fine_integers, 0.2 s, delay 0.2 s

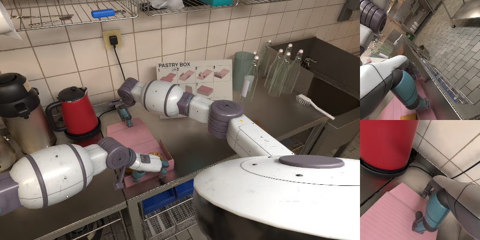R 983 11 915, -21 -4 -98, 97 9 -21, 30, tips 24 24 133, 24 96 136, 9 54 93. L 602 31 944, 26 -4 -97, 14 99 0, 74, tips 23 -11 153, 30 -105 155, 6 -106 154. Base. Camera 75 191 1700, 67 -37 -64, -46 -89 3
98326,1130,91548,-20170,-22235,2512,3011,2412,2450,13295,2386,9592,13595,864,5409,9285,60236,3104,94362,2054,28730,-302,7427,2305,-1066,15329,2953,-10479,15451,640,-10585,15444,0,0,0

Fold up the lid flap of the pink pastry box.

95871,1243,94324,-20109,-22247,2556,2544,2417,2444,13290,2535,8596,13343,863,5433,9253,60480,3094,94366,2111,28684,-327,7463,1652,-1014,15331,2949,-10498,15451,556,-10518,15454,6,-1,-2
